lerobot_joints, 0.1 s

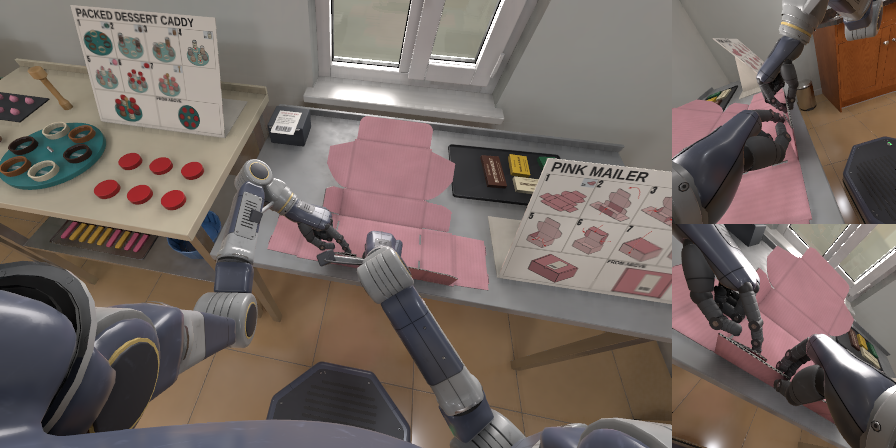R joints -4 4 -39 106 -24 -80 43, 406 -15 817, 4 1 -100, 100 -2 4, 0, tips 15 38 124, 24 49 123, 6 49 123, -10 43 56, -22 42 51. L joints 8 27 2 66 53 -109 -76, 425 105 804, -32 -28 -90, -12 96 -26, 0, tips 33 -78 94, 28 -111 121, 5 -40 64, -10 -38 59, -22 -38 55. Torso joints 580. Base. Head 10 57. Camera 98 13 1429, 54 10 -83, 18 -98 0
{"right_j1.pos": -4.2, "right_j2.pos": 4.2, "right_j3.pos": -38.8, "right_j4.pos": 106.3, "right_j5.pos": -23.7, "right_j6.pos": -80.5, "right_j7.pos": 42.7, "right_grip.pos": 0, "right_thumb_x.pos": 15.2, "right_thumb_y.pos": 37.7, "right_thumb_z.pos": 123.9, "right_index_x.pos": 24.0, "right_index_y.pos": 49.1, "right_index_z.pos": 123.4, "right_middle_x.pos": 6.3, "right_middle_y.pos": 49.3, "right_middle_z.pos": 122.9, "right_ring_x.pos": -10.5, "right_ring_y.pos": 43.1, "right_ring_z.pos": 55.8, "right_little_x.pos": -22.0, "right_little_y.pos": 41.9, "right_little_z.pos": 51.1, "left_j1.pos": 7.7, "left_j2.pos": 26.9, "left_j3.pos": 1.5, "left_j4.pos": 65.5, "left_j5.pos": 53.5, "left_j6.pos": -109.4, "left_j7.pos": -76.2, "left_grip.pos": 0, "left_thumb_x.pos": 33.0, "left_thumb_y.pos": -77.6, "left_thumb_z.pos": 94.4, "left_index_x.pos": 28.2, "left_index_y.pos": -111.4, "left_index_z.pos": 120.8, "left_middle_x.pos": 5.4, "left_middle_y.pos": -40.4, "left_middle_z.pos": 63.8, "left_ring_x.pos": -10.1, "left_ring_y.pos": -37.6, "left_ring_z.pos": 59.1, "left_little_x.pos": -22.0, "left_little_y.pos": -37.6, "left_little_z.pos": 54.5, "t1.pos": 580.2, "forward.pos": 0.0, "left.pos": 0.0, "turn_left.pos": 0.0, "pan.pos": 10.4, "tilt.pos": 56.5}

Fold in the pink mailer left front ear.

{"right_j1.pos": -4.0, "right_j2.pos": 3.6, "right_j3.pos": -38.6, "right_j4.pos": 104.3, "right_j5.pos": -23.8, "right_j6.pos": -79.0, "right_j7.pos": 43.0, "right_grip.pos": 0, "right_thumb_x.pos": 20.6, "right_thumb_y.pos": 74.8, "right_thumb_z.pos": 104.5, "right_index_x.pos": 19.0, "right_index_y.pos": 35.1, "right_index_z.pos": 116.4, "right_middle_x.pos": 4.3, "right_middle_y.pos": 34.4, "right_middle_z.pos": 113.9, "right_ring_x.pos": -10.2, "right_ring_y.pos": 42.6, "right_ring_z.pos": 55.9, "right_little_x.pos": -21.2, "right_little_y.pos": 40.9, "right_little_z.pos": 51.9, "left_j1.pos": 9.3, "left_j2.pos": 24.6, "left_j3.pos": 2.6, "left_j4.pos": 70.9, "left_j5.pos": 52.4, "left_j6.pos": -105.3, "left_j7.pos": -78.0, "left_grip.pos": 0, "left_thumb_x.pos": 32.9, "left_thumb_y.pos": -78.3, "left_thumb_z.pos": 94.3, "left_index_x.pos": 29.4, "left_index_y.pos": -111.4, "left_index_z.pos": 120.8, "left_middle_x.pos": 5.4, "left_middle_y.pos": -40.4, "left_middle_z.pos": 63.7, "left_ring_x.pos": -10.2, "left_ring_y.pos": -37.7, "left_ring_z.pos": 58.9, "left_little_x.pos": -21.5, "left_little_y.pos": -37.3, "left_little_z.pos": 54.9, "t1.pos": 579.2, "forward.pos": 0.1, "left.pos": -0.1, "turn_left.pos": 0.0, "pan.pos": 10.4, "tilt.pos": 56.5}
